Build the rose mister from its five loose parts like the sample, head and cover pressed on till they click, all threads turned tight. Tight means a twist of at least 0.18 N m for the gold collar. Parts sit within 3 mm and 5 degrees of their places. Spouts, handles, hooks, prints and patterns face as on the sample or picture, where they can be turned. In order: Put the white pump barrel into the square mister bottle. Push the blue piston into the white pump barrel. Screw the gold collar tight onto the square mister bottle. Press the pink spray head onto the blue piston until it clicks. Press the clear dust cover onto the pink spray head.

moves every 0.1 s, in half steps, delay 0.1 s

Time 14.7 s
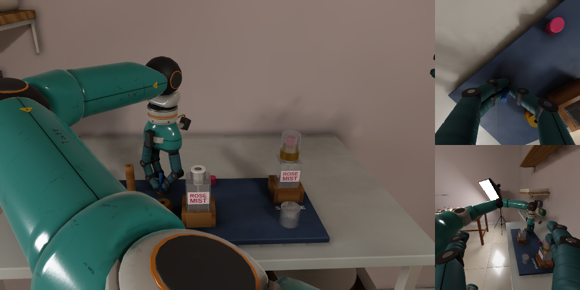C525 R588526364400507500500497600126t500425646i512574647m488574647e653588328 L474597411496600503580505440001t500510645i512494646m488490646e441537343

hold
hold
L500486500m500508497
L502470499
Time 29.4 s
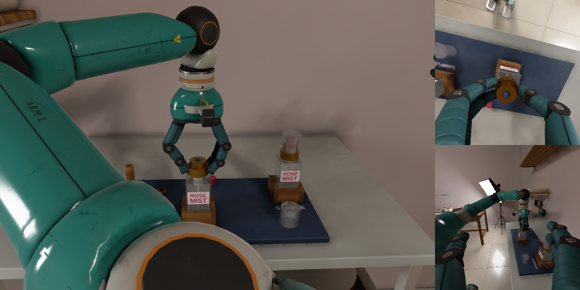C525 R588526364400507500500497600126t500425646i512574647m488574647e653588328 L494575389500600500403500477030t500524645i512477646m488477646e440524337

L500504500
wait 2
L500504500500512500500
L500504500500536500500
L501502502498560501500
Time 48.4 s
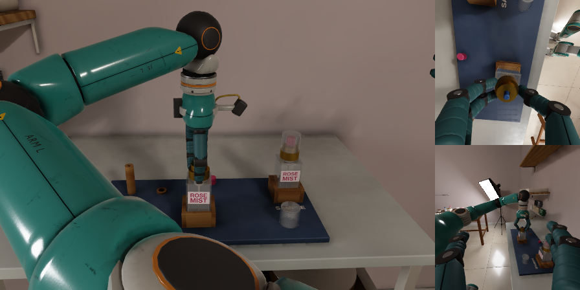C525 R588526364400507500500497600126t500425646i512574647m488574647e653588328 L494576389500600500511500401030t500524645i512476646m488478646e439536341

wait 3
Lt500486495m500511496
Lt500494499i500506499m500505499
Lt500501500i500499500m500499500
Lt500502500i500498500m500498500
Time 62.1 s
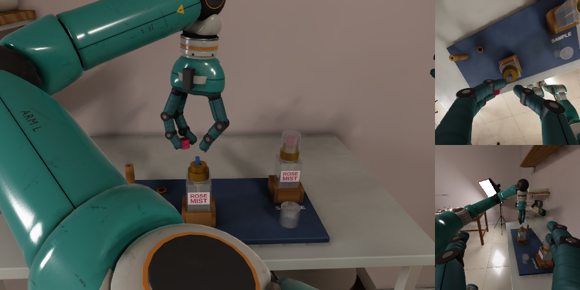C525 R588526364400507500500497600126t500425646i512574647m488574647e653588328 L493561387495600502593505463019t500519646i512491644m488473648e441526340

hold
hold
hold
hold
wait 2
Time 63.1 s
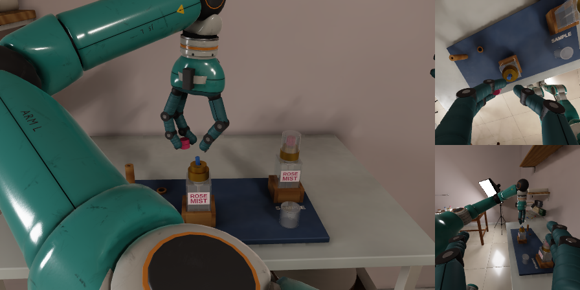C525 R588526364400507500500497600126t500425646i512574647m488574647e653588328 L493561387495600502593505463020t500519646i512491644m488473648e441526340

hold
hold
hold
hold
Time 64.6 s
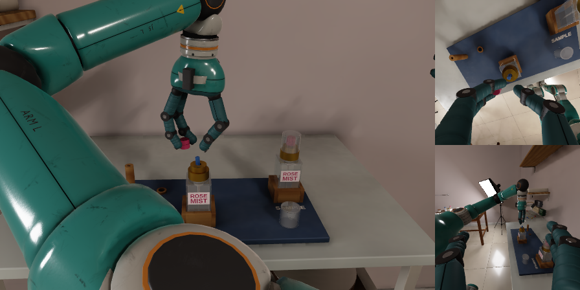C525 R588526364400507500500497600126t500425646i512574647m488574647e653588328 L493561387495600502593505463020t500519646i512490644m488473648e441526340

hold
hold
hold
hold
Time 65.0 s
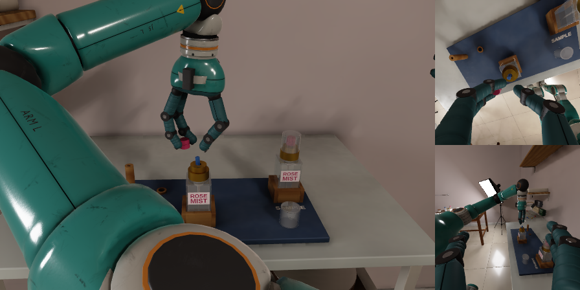C525 R588526364400507500500497600126t500425646i512574647m488574647e653588328 L493561387495600502593505463020t500519646i512490644m488473648e441526340

hold
hold
hold
hold
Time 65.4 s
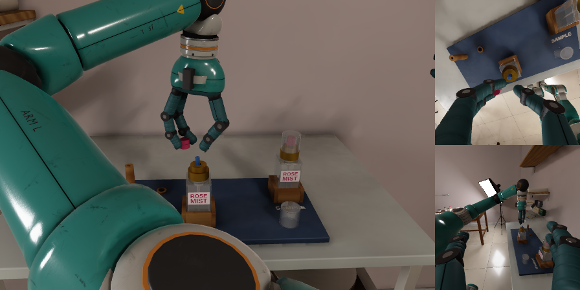C525 R588526364400507500500497600126t500425646i512574647m488574647e653588328 L493561387495600502593505463020t500519646i512490644m488473648e441526340

hold
hold
hold
hold
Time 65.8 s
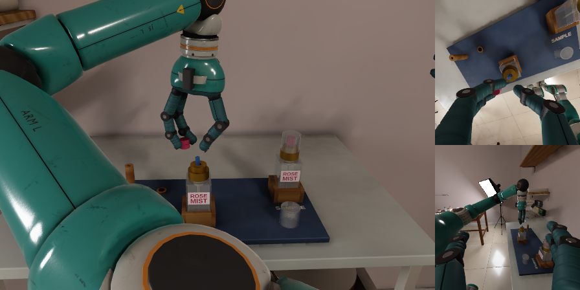C525 R588526364400507500500497600126t500425646i512574647m488574647e653588328 L493561387495600502593505463020t500519646i512490644m488473648e441526340

hold
hold
hold
hold
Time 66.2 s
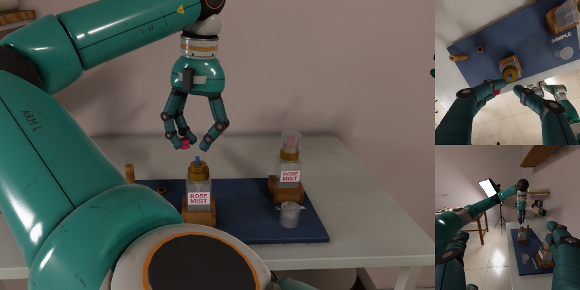C525 R588526364400507500500497600126t500425646i512574647m488574647e653588328 L493561387495600502593505463020t500519646i512490644m488473648e441526340

hold
hold
hold
hold
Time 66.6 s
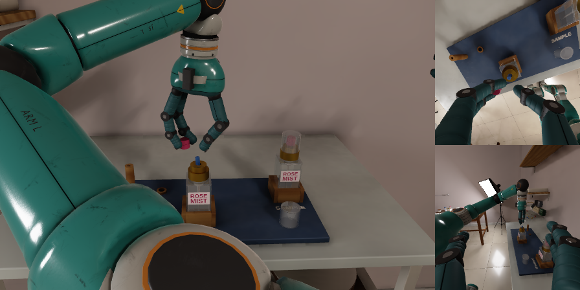C525 R588526364400507500500497600126t500425646i512574647m488574647e653588328 L493561387495600502593505463020t500519646i512490644m488473648e441526340

hold
hold
hold
hold
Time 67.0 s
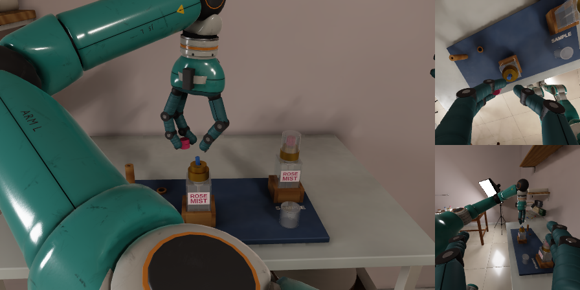C525 R588526364400507500500497600126t500425646i512574647m488574647e653588328 L493561387495600502593505463020t500519646i512490644m488473648e441526340

hold
hold
hold
hold
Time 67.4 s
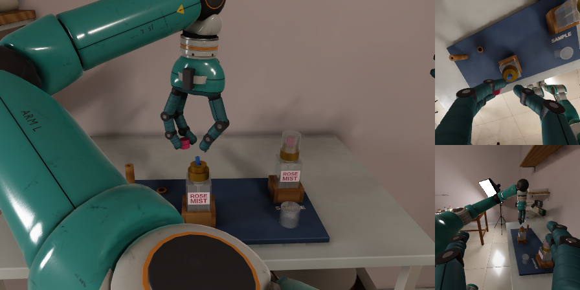C525 R588526364400507500500497600126t500425646i512574647m488574647e653588328 L493561387495600502593505463020t500519646i512490644m488473648e441526340

hold
hold
hold
hold
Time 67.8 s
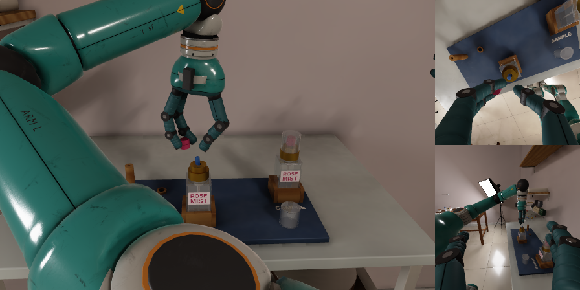C525 R588526364400507500500497600126t500425646i512574647m488574647e653588328 L493561387495600502593505463020t500519646i512490644m488473648e441526340

hold
hold
hold
hold
hold
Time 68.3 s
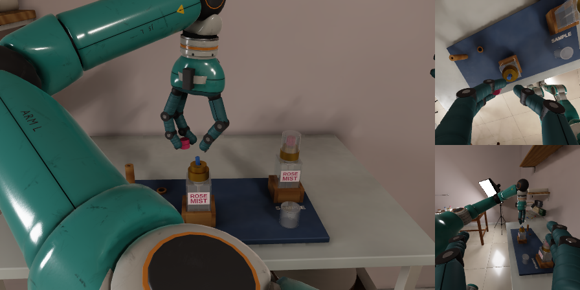C525 R588526364400507500500497600126t500425646i512574647m488574647e653588328 L493561387495600502593505463020t500519646i512490644m488473648e441526340

hold
hold
hold
hold
hold
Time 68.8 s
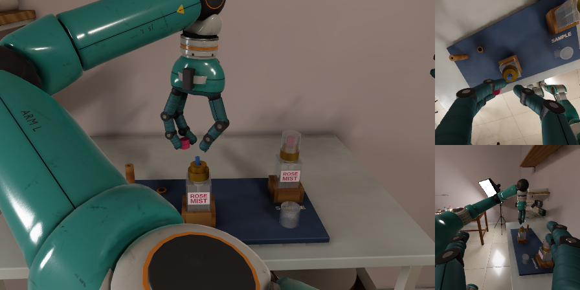C525 R588526364400507500500497600126t500425646i512574647m488574647e653588328 L493561387495600502593505463020t500519646i512490644m488473648e441526340

hold
hold
hold
hold
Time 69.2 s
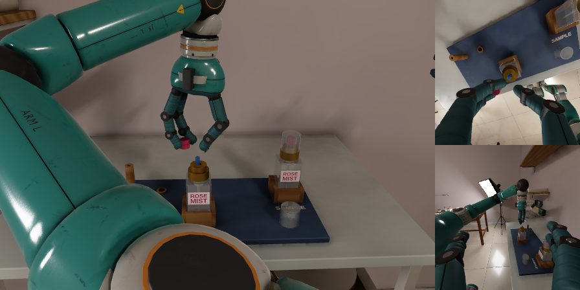C525 R588526364400507500500497600126t500425646i512574647m488574647e653588328 L493561387495600502593505463020t500519646i512490644m488473648e441526340

hold
hold
hold
hold
hold
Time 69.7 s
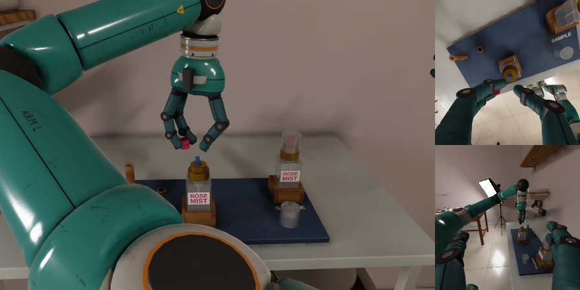C525 R588526364400507500500497600126t500425646i512574647m488574647e653588328 L493561387495600502593505463020t500519646i512490644m488473648e441526340

hold
hold
hold
hold
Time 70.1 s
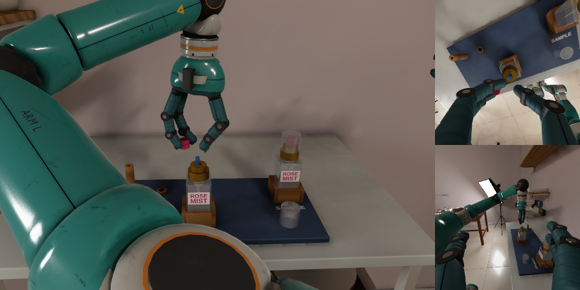C525 R588526364400507500500497600126t500425646i512574647m488574647e653588328 L493561387495600502593505463020t500519646i512490644m488473648e441526340

hold
hold
hold
hold
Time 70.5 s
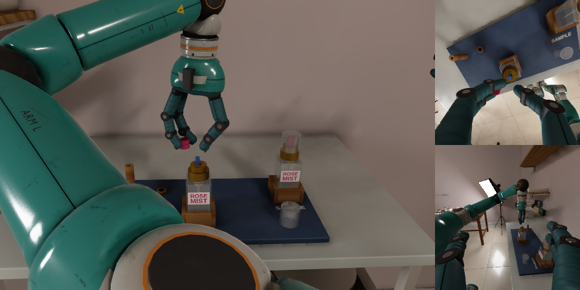C525 R588526364400507500500497600126t500425646i512574647m488574647e653588328 L493561387495600502593505463020t500519646i512490644m488473648e441526340

hold
hold
hold
hold
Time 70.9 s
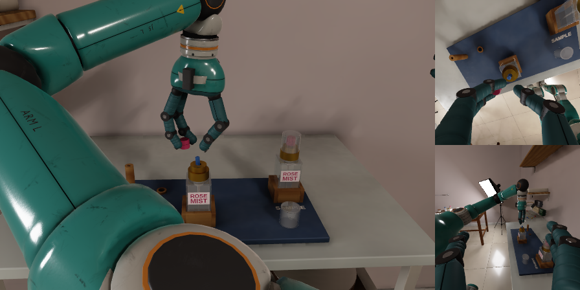C525 R588526364400507500500497600126t500425646i512574647m488574647e653588328 L493561387495600502593505463020t500519646i512490644m488473648e441526340

hold
hold
hold
hold
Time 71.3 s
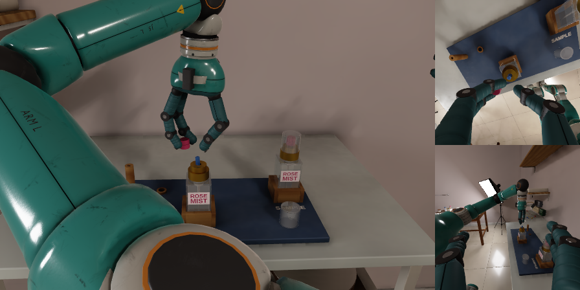C525 R588526364400507500500497600126t500425646i512574647m488574647e653588328 L493561387495600502593505463020t500519646i512490644m488473648e441526340

hold
hold
hold
hold
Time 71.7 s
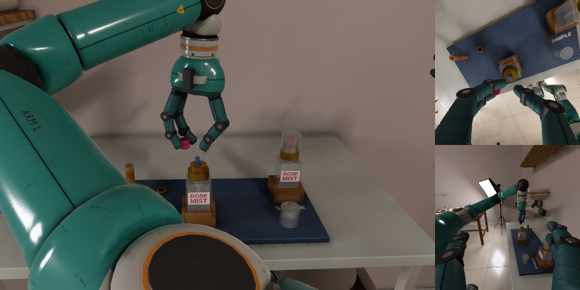C525 R588526364400507500500497600126t500425646i512574647m488574647e653588328 L493561387495600502593505463020t500519646i512490644m488473648e441526340

hold
hold
hold
hold
hold
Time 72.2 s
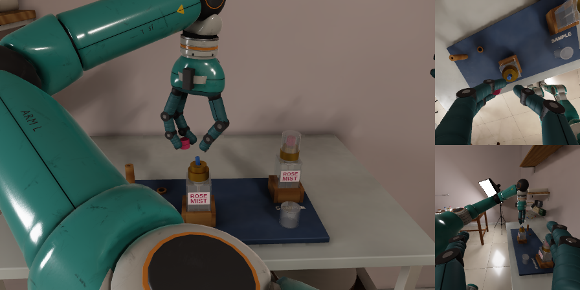C525 R588526364400507500500497600126t500425646i512574647m488574647e653588328 L493561387495600502593505463020t500519646i512490644m488473648e441526340

hold
hold
hold
hold
hold
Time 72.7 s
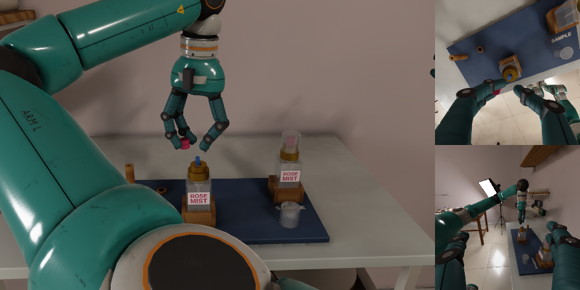C525 R588526364400507500500497600126t500425646i512574647m488574647e653588328 L493561387495600502593505463020t500519646i512490644m488473648e441526340

hold
hold
hold
hold
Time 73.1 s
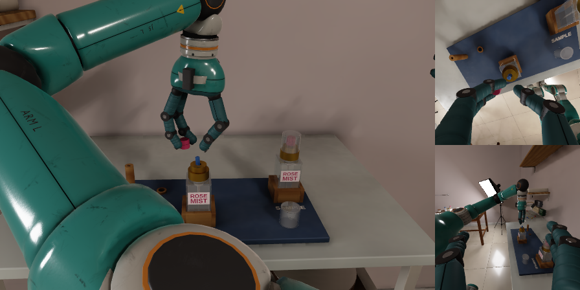C525 R588526364400507500500497600126t500425646i512574647m488574647e653588328 L493561387495600502593505463020t500519646i512490644m488473648e441526340

hold
hold
hold
hold
hold
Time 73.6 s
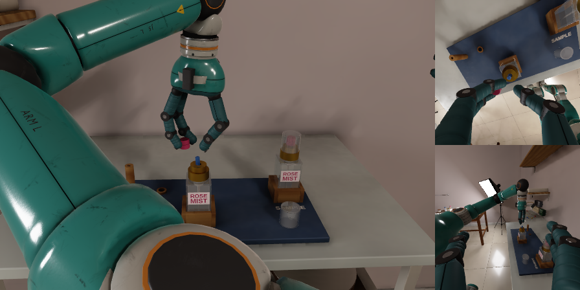C525 R588526364400507500500497600126t500425646i512574647m488574647e653588328 L493561387495600502593505463020t500519646i512490644m488473648e441526340

hold
hold
hold
hold
hold
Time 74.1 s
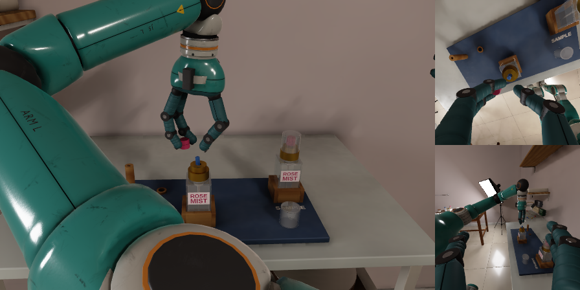C525 R588526364400507500500497600126t500425646i512574647m488574647e653588328 L493561387495600502593505463020t500519646i512490644m488473648e441526340

hold
hold
hold
hold
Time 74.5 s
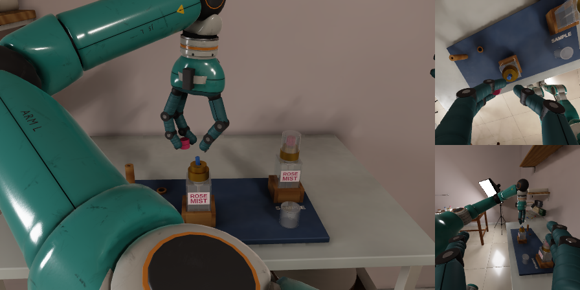C525 R588526364400507500500497600126t500425646i512574647m488574647e653588328 L493561387495600502593505463020t500519646i512490644m488473648e441526340

hold
hold
hold
hold
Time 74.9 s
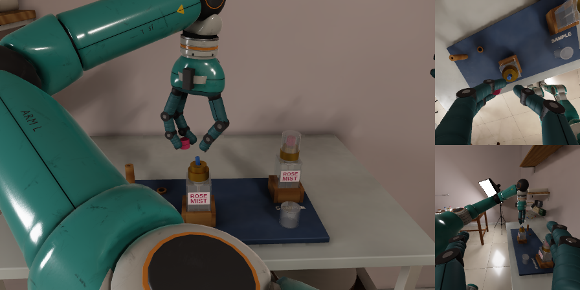C525 R588526364400507500500497600126t500425646i512574647m488574647e653588328 L493561387495600502593505463020t500519646i512490644m488473648e441526340

hold
L509496513
L520496528
L533508544
L540522553e544496535
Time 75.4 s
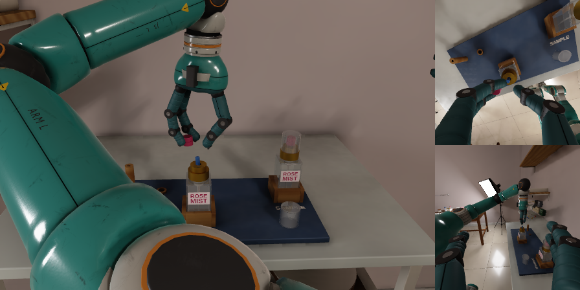C525 R588526364400507500500497600126t500425646i512574647m488574647e653588328 L495561390495600501593505463020t500519646i512490644m488473648e444526342

L538550550e536502528
L531576540e524520523
L523592533
L520592528
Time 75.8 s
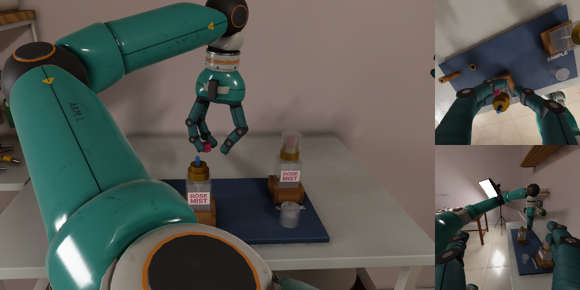C525 R588526364400507500500497600126t500425646i512574647m488574647e653588328 L503571400495600501593505463020t500519646i512490644m488473648e452528350

L518584524
L516574521
L511556517
L506536511
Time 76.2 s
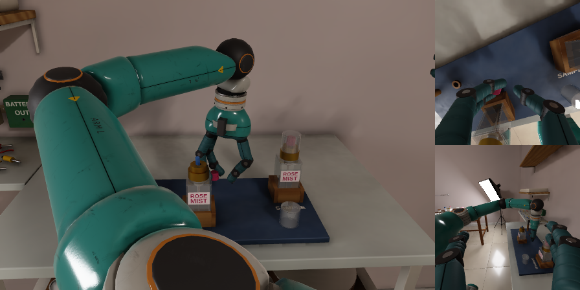C525 R588526364400507500500497600126t500425646i512574647m488574647e653588329 L507590406495600501593505463020t500519646i512490644m488473648e455536354

L505516504
L502506499
hold
hold
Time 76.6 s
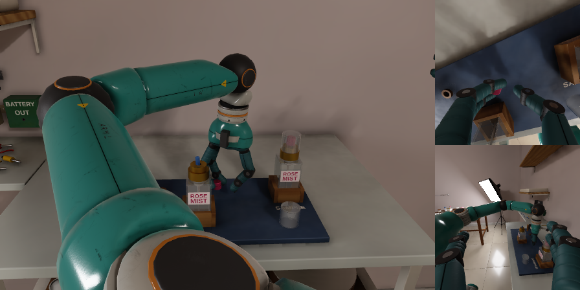C525 R588526364400507500500497600126t500425646i512574647m488574647e653588329 L508595407495600501593505463020t500519646i512490644m488473648e456539355

hold
hold
hold
L500504500
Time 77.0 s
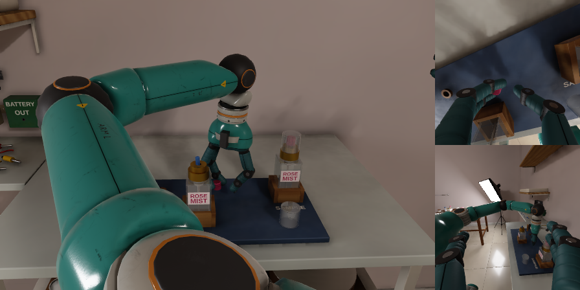C525 R588526364400507500500497600126t500425646i512574647m488574647e653588329 L508595407495600501593505463020t500519646i512490644m488473648e456539355

L500508500
L500510500
L500510500
L500510500
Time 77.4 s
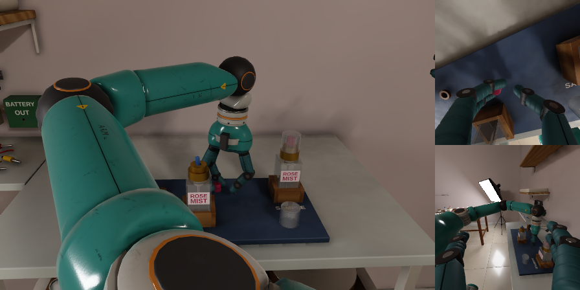C525 R588526364400507500500497600126t500425646i512574647m488574647e653588329 L508597407495600501593505463020t500519646i512490644m488473648e456539355

L500510500
L500510500
L498508501
hold
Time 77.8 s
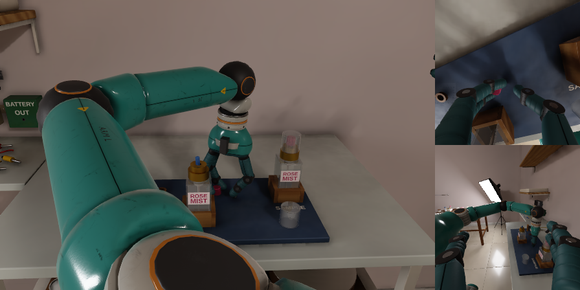C525 R588526364400507500500497600126t500425646i512574647m488574647e653588329 L508599407495600501593505463020t500519646i512490644m488473648e456540355

L500502500
hold
hold
hold
hold
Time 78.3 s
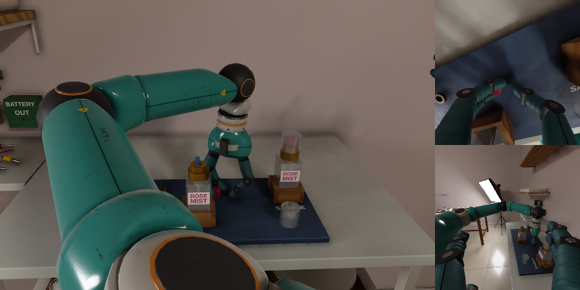C525 R588526364400507500500497600126t500425646i512574647m488574647e653588329 L508599407495600501593505463020t500519646i512490644m488473648e456540355

hold
hold
hold
hold
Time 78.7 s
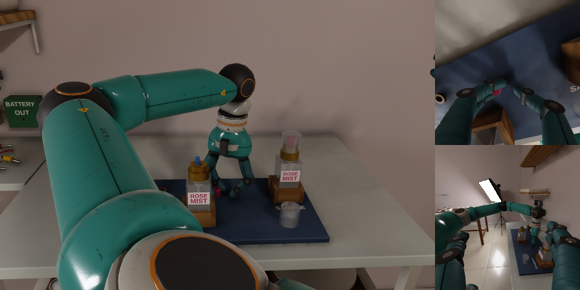C525 R588526364400507500500497600126t500425646i512574647m488574647e653588329 L508599407495600501593505463020t500519646i512490644m488473648e456540355

L500502500
L500504500
L500500500
hold
hold
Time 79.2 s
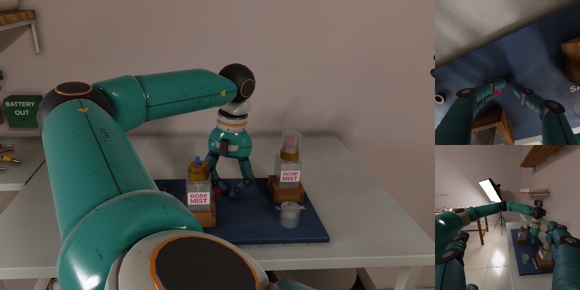C525 R588526364400507500500497600126t500425646i512574647m488574647e653588329 L508599407495600501593505463019t500518645i512490644m488473648e456541355

hold
hold
hold
hold
Lt500502500i500446502m500544478
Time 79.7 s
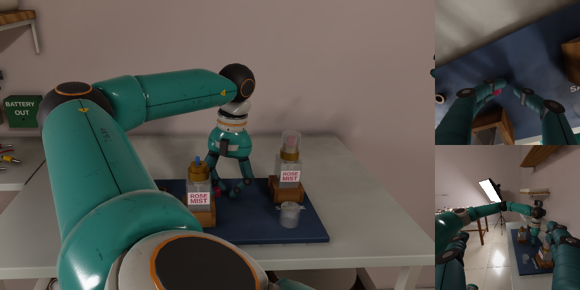C525 R588526364400507500500497600126t500425646i512574647m488574647e653588329 L508599407495600501593505463019t500518645i512490644m488473648e456540355

Lt500510500i500438499m500536481
Lt500515500i500433496m500530484
Lt500515500i500434496m500529485
Lt500513500m500533486
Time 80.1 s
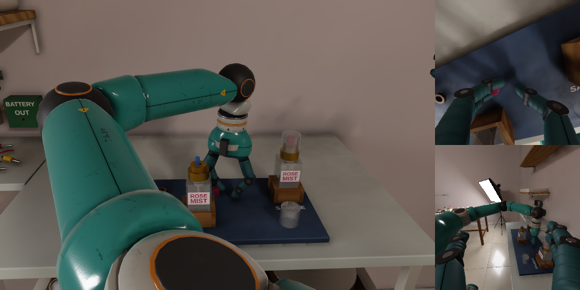C525 R588526364400507500500497600126t500425646i512574647m488574647e653588329 L508599407495600501593505463033t500525645i512484645m488467648e456540355

Lt500509500
Lm500542487
Lm500545487
Lm500546486
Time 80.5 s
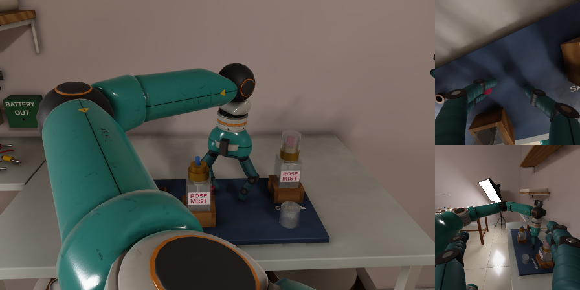C525 R588526364400507500500497600126t500425646i512574647m488574647e653588329 L508599407495600501593505463054t500537645i512475646m488457647e456540355

Lt500501500m500547485
Lt500499500m500548485
hold
Lt500498500
Lt500497500
hold
Lt500497500
Lt500497500
hold
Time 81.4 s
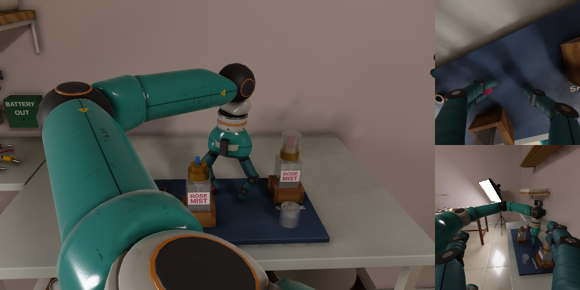C525 R588526364400507500500497600126t500425646i512574647m488574647e653588329 L508599407496600501593505463052t500535645i512475646m488458647e456540355

Lt500497500
Li500466500m500533492
Lt500495500i500495502m500514499
Lt500495500i500501501m500507500
Lt500495500i500503501m500501500
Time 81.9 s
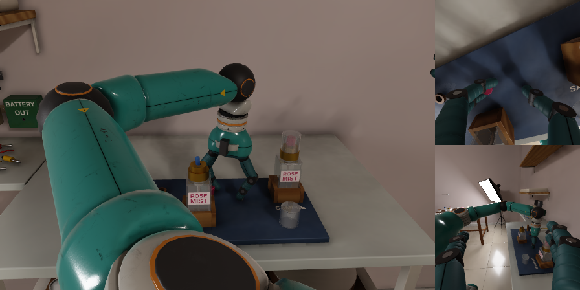C525 R588526364400507500500497600126t500425646i512574647m488574647e653588329 L508599407496600501593505463047t500532645i512477646m488458647e456540355

Lt500495500i500503501m500499500
Lt500495500i500504501
Lt500495500i500505500
L500500500t500495500i500505500
